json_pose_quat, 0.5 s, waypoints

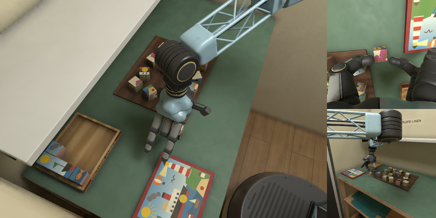R 644 127 59, -10 4 -99, -3 100 4, 37, tips 0 -32 158, 30 122 159, 0 29 160, -30 125 157. Camera 482 459 738, 29 -45 -84, -83 -56 1
{"arm": {"position": [0.644, 0.127, 0.059], "rotation": [0.051, 0.016, -0.998, -0.021], "gripper": 0.037, "thumb": [0.000, -0.032, 0.158], "index": [0.030, 0.122, 0.159], "middle": [0.000, 0.029, 0.160], "ring": [-0.030, 0.125, 0.157]}}

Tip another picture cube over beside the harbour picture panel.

{"arm": {"position": [0.644, 0.125, 0.059], "rotation": [0.031, 0.392, -0.920, -0.005], "index": [0.030, 0.126, 0.156]}}
